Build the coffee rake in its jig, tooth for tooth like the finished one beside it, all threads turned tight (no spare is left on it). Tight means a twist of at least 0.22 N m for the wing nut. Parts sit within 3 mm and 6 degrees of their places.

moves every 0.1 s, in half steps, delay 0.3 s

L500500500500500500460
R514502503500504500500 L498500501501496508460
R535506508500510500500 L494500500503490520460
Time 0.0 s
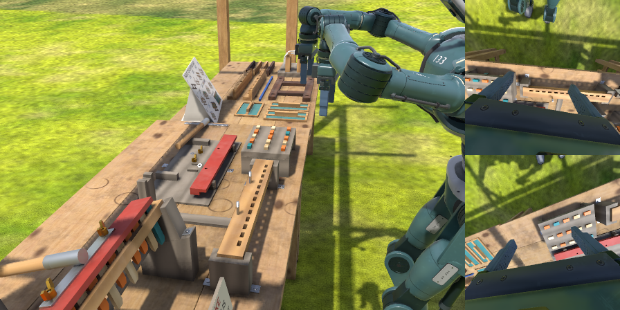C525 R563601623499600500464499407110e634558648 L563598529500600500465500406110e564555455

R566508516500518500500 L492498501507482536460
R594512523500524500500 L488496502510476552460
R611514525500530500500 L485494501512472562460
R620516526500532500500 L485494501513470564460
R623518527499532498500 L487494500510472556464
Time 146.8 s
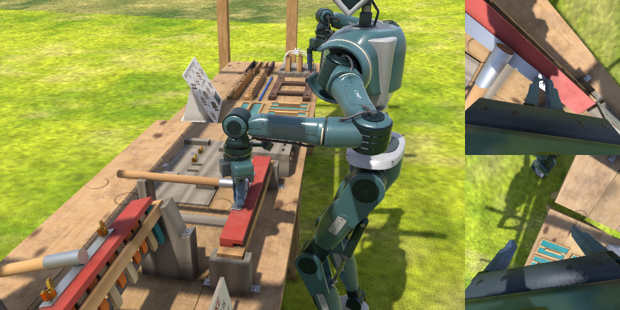C525 R593611703500600500408500461110e665578710 L500643482500600500526500404014e574589466

L500508500500500500512
L500508500
hold
L500500500
L500496500
L500486500
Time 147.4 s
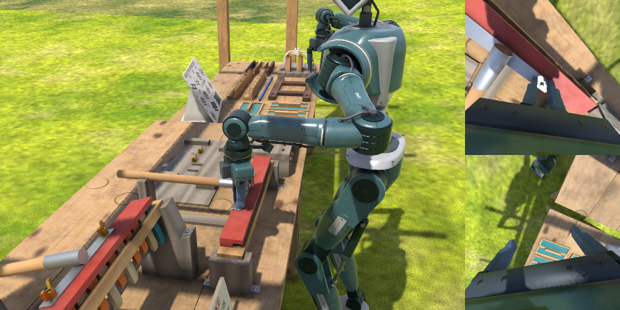C525 R593611703500600500408500461110e665578710 L500644482500600500526500404026e574589466

L498472505
L490454531500504500500e478498499
L480448563500508500500e455492499
L469464596500510500500e434486501
L462486618499510498500e416478503
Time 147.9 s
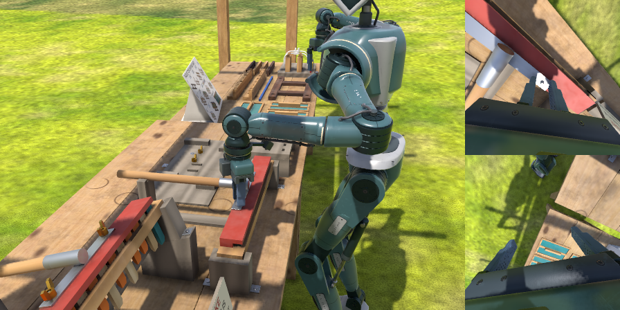C525 R593611703500600500408500461110e665578710 L500640482500600500526500404026e572589466

L458498628500512500500e400472511
L457502627502514499500e394468520
L458508628502514499500
L460514628500512500500
L460522628500512500500
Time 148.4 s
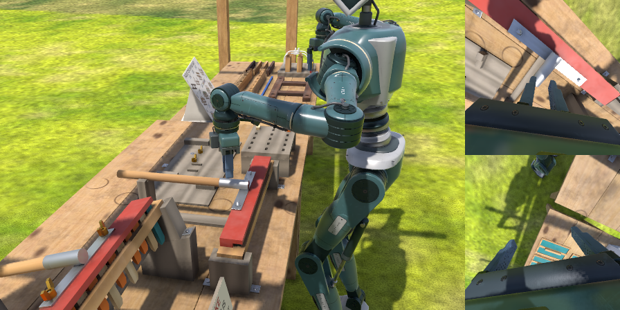C525 R593611703500600500408500461110e665577710 L491634510500600499516499401026e549583468

L459526626503512501500
L457528627503512501500
L459528626503512501500
L459530626502512499500e408478604
L460528623502512499500e419486611
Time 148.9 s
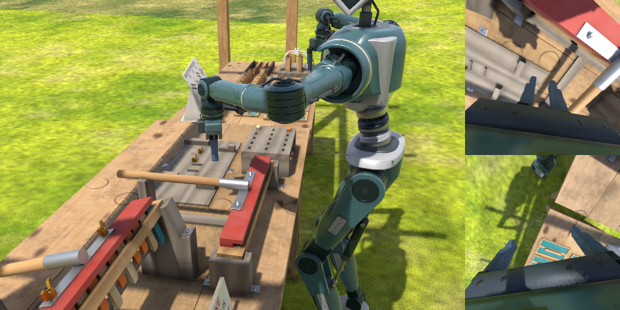C525 R593611703500600500408500461110e665577710 L481639543501600499505499400026e519572485

L457528627501514502500e430492617
L459528626501514502500
L459528626501512502500
L459526626503512501500
L458528624503512501500
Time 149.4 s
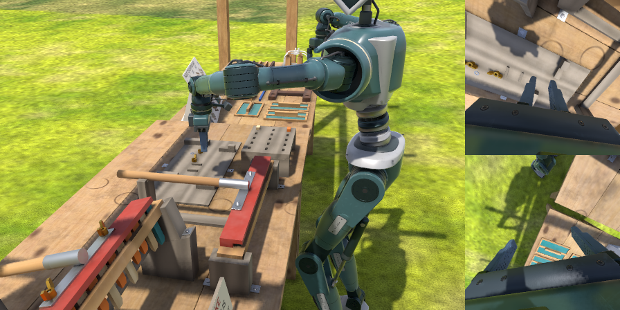C525 R593611703500600500408500461110e665578710 L469648580501600499492499400026e499569516

L458528622503512501500
L460530617500512500500
L463532607500512500500
L473540578501508502500
L484548542501504502500
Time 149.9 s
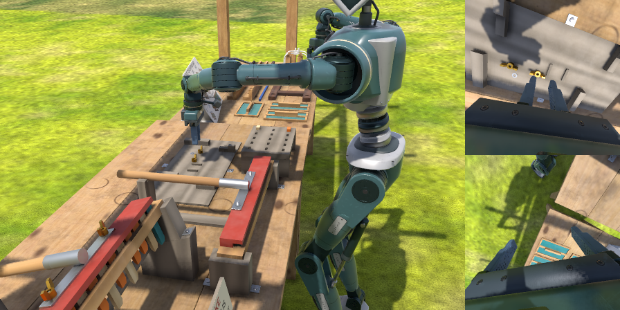C525 R593611703500600500408500461110e665578710 L460654609501600500483500401026e494577550

L490536512
L494516502
hold
hold
hold
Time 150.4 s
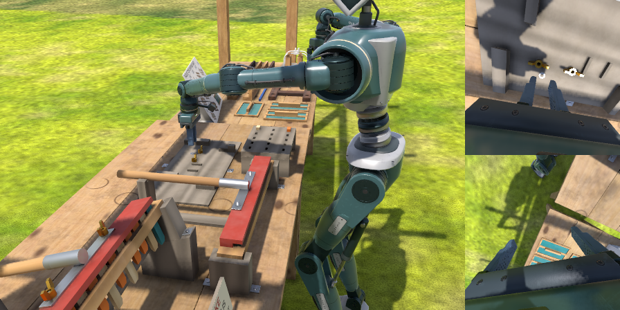C525 R592611703500600500408500461110e665578710 L455664624501600499478500402026e498586567

hold
L499500498
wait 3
L498524501
L496546501503500501500
L498556501
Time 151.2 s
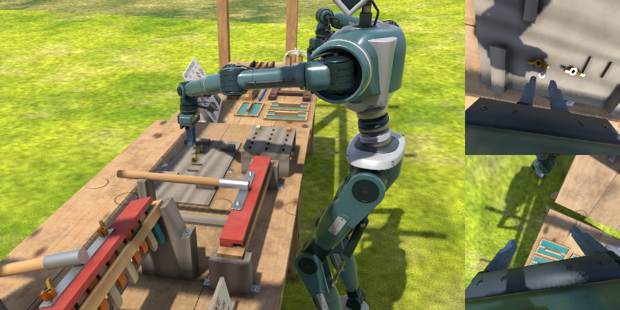C525 R593611703500600500408500461110e665578710 L455664623500600500478500402026e498586567

L498544501
L501526502
L500508500500500500494
hold
L500506504502500499494
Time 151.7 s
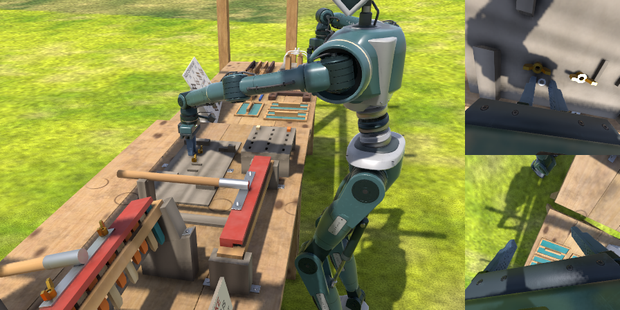C525 R593611703500600500408500461110e665578710 L455674624500600501478501403026e501592570

hold
L501504508503502501494
hold
L501506502500500500495
hold
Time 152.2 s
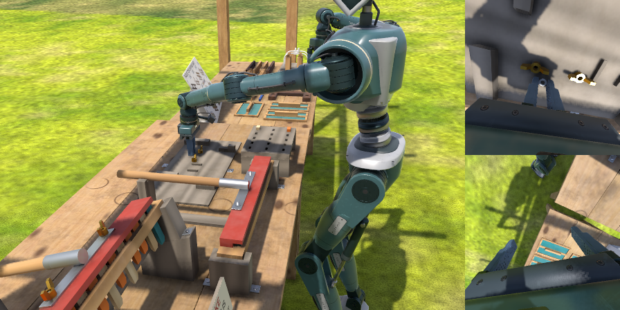C525 R593611703500600500408500461110e665578710 L454674623500600500478500403014e501592570

L502502499500500500495
L502490499
L500474500
L497450499
L502436495
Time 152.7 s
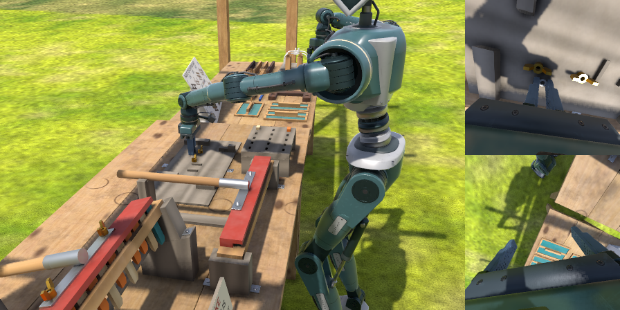C525 R593611703500600500408500461110e665578710 L455673624500600500477500403014e500592570

L515430471
L528430443e472432406
L544444411
L555460390
L562472379
